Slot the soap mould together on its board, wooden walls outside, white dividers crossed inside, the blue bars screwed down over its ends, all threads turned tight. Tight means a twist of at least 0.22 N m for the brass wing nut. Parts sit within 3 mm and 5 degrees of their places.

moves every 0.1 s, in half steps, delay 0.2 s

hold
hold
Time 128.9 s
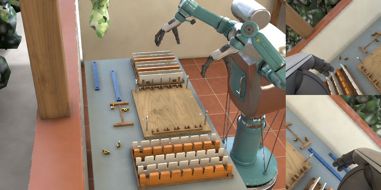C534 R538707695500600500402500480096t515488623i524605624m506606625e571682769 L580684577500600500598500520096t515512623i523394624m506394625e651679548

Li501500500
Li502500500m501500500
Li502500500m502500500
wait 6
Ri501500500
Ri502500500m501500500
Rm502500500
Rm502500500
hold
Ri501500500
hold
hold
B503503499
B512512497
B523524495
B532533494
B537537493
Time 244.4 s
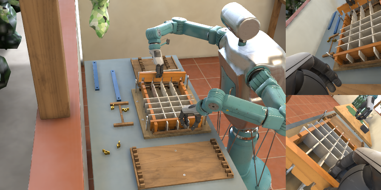C534 R525744673498600500517500401008t515536624i524559626m506559625e558708755 L554734550500600500576500435015t515469624i523438626m506438626e638699516

R500504500501500496500
R500510502502498492500
R500516500502498492500
R500522500502498492500
R502530500
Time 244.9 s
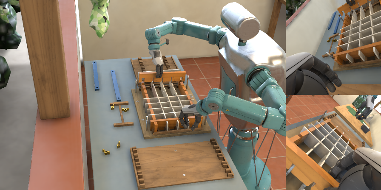C534 R525745673501600500518500402008t515536624i524559626m506559625e557708754 L554734550500600500576500435015t515469624i523438626m506438626e638699516

R500536500
R500534500
R500532500
R500530500
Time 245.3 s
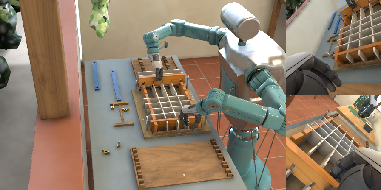C534 R525751673504600501518500402008t515536624i524559626m506559625e557711754 L554734550500600500576500435015t515469624i523438626m506438626e638699516

R500532500
R500530500
R500524500
R500512500
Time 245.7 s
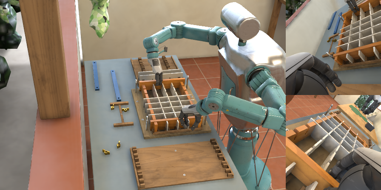C534 R525759673504600501518500402008t515536624i524559626m506559625e557715754 L554734550500600500576500435015t515469624i523438626m506438626e638699516

hold
R502502500
hold
hold
Rt501513496i499493498m500493497
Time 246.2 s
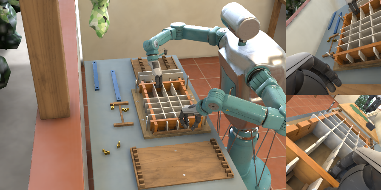C534 R525761673503600501518500402008t515536624i524559626m506559625e558715754 L554734550500600500576500435015t515469624i523438626m506438626e638699516

R500500500t501500500i500499500m500499500
Rt500499500i500501500m500501500
Rt500499500i500502500m500502500
Rt500499500i500502500m500502500
R500498500t500498500i500503500m500503500
R500486500t500493500i500506500m500506500e500488502
R500470502t500498500i500501500m500501500e501484504
R499460512t500499500i500500499m500500499e504480509
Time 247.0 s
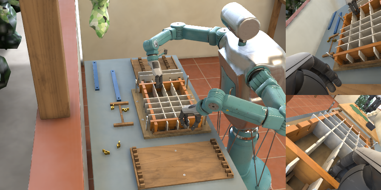C534 R525761673504600501518500402016t515532625i524563626m506563626e558715754 L554734550500600500576500435015t515469624i523438626m506438626e638699516

R499456524m500499500
R497464544500500502500
R497480561
R499494571500502502500
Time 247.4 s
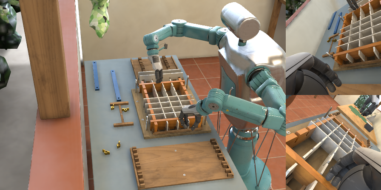C534 R525753677503600501518500402019t515530625i524564625m506564625e558711755 L554734550500600500576500435015t515469624i523438626m506438626e638699516

R498502577
R498506579500500502500
R498506579
R497506573e535492530
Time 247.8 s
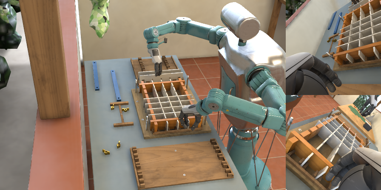C534 R525752694501600500517500402019t515530625i524564625m506564626e568711766 L554734550500600500576500435015t515469624i523438626m506438626e638699516

R497504565502502500500
R498502549502502502500
R500502531
R501502515
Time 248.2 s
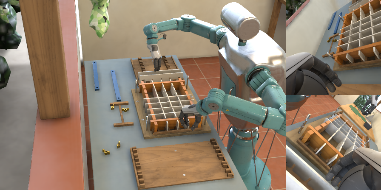C534 R524752707501600500517500401019t515530625i524564625m506564626e573710770 L554734550500600500576500435015t515469624i523438626m506438626e638699516

hold
R500500502
hold
hold
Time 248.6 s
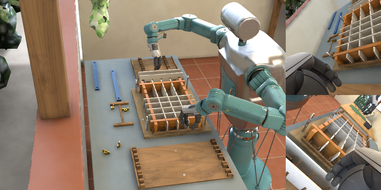C534 R524753710500600500517500401019t515530625i524564625m506564626e575710772 L554734550500600500576500435015t515469624i523438626m506438626e638699516

R500510500
R500522500
R500536502
R500544502t500504500i500499501m501496500
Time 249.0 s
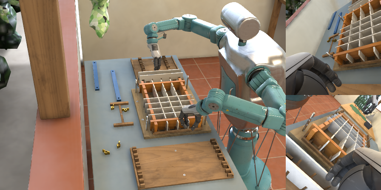C534 R524755710500600500517500401019t515530625i524564625m506564626e575710772 L554734550500600500576500435015t515469624i523438626m506438626e638699516

R500542500t500506500i500497501m501494500
R500532500t500506499i500496500m500494499
R500516500t500506500i500494500m500494500
Rt500505500i500494500m500494500
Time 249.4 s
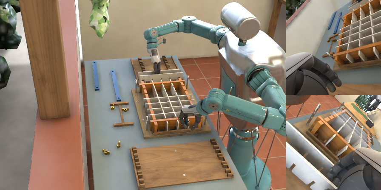C534 R524762710500600500517500401012t515534625i524562626m507560626e575712772 L554734550500600500576500435015t515469624i523438626m506438626e638699516

Rt500504500i500494500m500495500
Rt500502500i500493500m500499500
Rt501504498i500498499m499497498
Rt501512495i499495497m499493496
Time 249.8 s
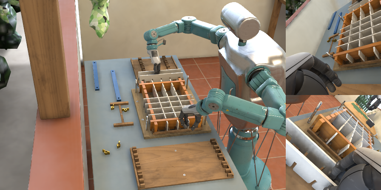C534 R524763710500600500517500401003t515537625i524555626m507555626e576713772 L554734550500600500576500435015t515469624i523438626m506438626e638699516

Rt502520492i498493495m499490495
Rt502521492i498491496m499490495
R500500500t502519493
R500494500
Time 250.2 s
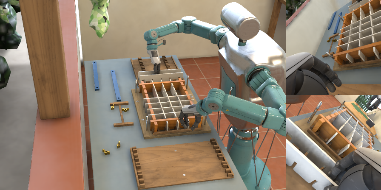C534 R524764710500600500517500401000t515539624i524554625m506554625e576713772 L554734550500600500576500435015t515469624i523438626m506438626e638699516

R500486500
R500464500
R500436500
R500416490
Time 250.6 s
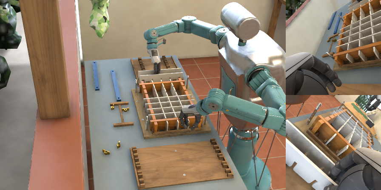C534 R524760710500600500517500401000t515540624i524554625m506554625e576712772 L554734550500600500576500435015t515469624i523438626m506438626e638699516

R501406474e484470490
R504414452
R507432428
R508456406
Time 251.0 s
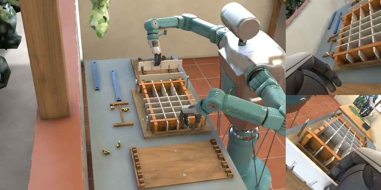C534 R524744707500600500516500401000t515540624i525554625m506554625e574708771 L554734550500600500576500435015t515469624i523438626m506438626e638699516

R508476393
R510492388498500502500e452492449
R510498386e451490443
R510500386e451492434
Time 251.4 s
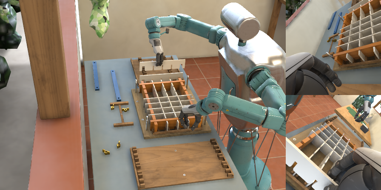C534 R526736687500600501517501401000t515540624i525554625m506554625e564705763 L554734550500600500576500435015t515469624i523438626m506438626e638699516

R510506384500500502500e452496428
R510514394e458500430
R509530408e466508438
R504536431e477512454
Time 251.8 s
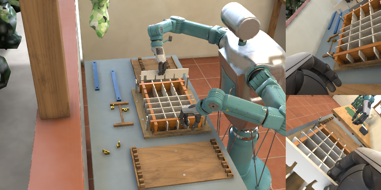C534 R529737660499600501517501401000t515540624i525554625m506554625e552704745 L554734550500600500576500435015t515469624i523438626m506438626e638699516

R502534460
R501524484
R501512496
R500504500i497490496
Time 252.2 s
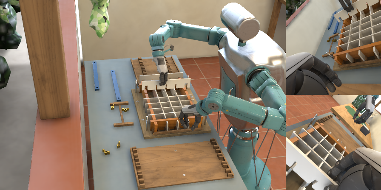C534 R529743650499600500517501401000t515540624i525554625m506554625e549705739 L554734550500600500576500435015t515469624i523438626m506438626e638699516

hold
hold
R500504500
R500510500500498498500
R500518500
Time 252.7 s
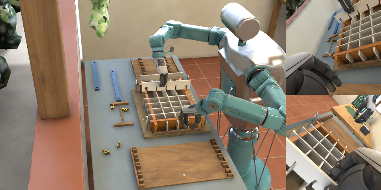C534 R529744650499600500517500401000t515540624i524554625m506554625e548706738 L554734550500600500576500435015t515469624i523438626m506438626e638699516

R500522500500498498500
R500530500
R500536500
R500534500
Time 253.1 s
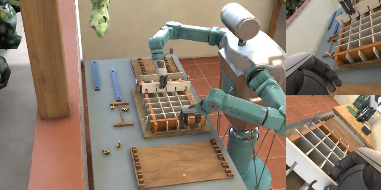C534 R529747650500600500518500402000t515540624i524554625m506554625e548708738 L554734550500600500576500435015t515469624i523438626m506438626e638699516

R500532502
R500532502
R500534500
R500530500
